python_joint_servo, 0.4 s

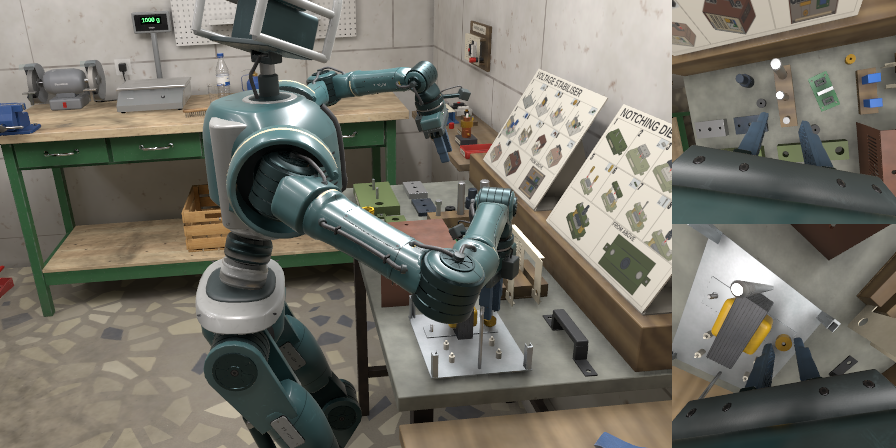R joints 67 43 -77 110 -107 93 -75, 417 -163 901, 0 0 -100, 65 76 0, 28. L joints 95 74 -83 118 -101 90 23, 444 349 1056, 33 10 -94, -32 -92 -21, 44. Torso joints 415. Base. Camera 86 -1201 1524, 4 92 -38, 100 -6 -4
right.servo_j([1.166, 0.751, -1.342, 1.924, -1.866, 1.620, -1.301])
right.gripper.move(0.028)
left.servo_j([1.651, 1.298, -1.450, 2.068, -1.760, 1.563, 0.393])
left.gripper.move(0.044)
torso.move(0.415)
base.move(0.000, 0.000, 0.000)

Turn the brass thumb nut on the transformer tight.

right.servo_j([1.195, 0.756, -1.431, 1.908, -1.866, 1.545, -2.194])
